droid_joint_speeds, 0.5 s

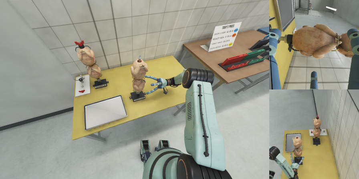R joints 14 65 73 71 109 -128, 484 96 173, -21 97 8, 39 1 92, 142, tips 0 -82 147, 71 41 147, -71 41 146. Torso joints 239. Base. Head 0 56. Camera 46 210 754, 56 0 -83, 0 -100 0

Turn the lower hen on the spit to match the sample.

[-0.04, -0.01, 0.04, 0.02, -0.02, -0.01, 0.00, 0.000, 0.000, 0.000, 0.000, 0.000, 0.000, 0.000, 0.000, 0.000, 0.000, 0.000, 0.000, 0.000, 0.00, 0.00]
